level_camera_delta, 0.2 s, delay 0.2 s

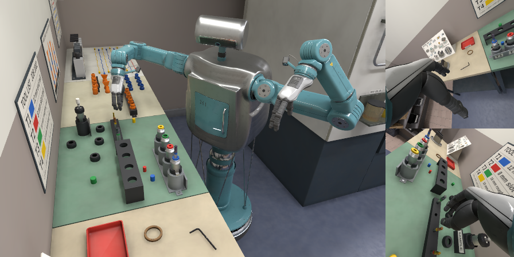R -316 606 1167, 0 100 -1, -9 -1 -100, 18, tips 15 30 124, 24 63 126, 6 64 126. L 297 423 768, 0 100 0, 65 0 76, 96, tips 15 12 123, 21 -106 124, 4 -106 125. Base. Camera 1604, 2 52 85, 100 -4 0

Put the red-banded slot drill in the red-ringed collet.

R452534562501500500501t500500500i500500500m500500500 L500500500500500500500 B500500500
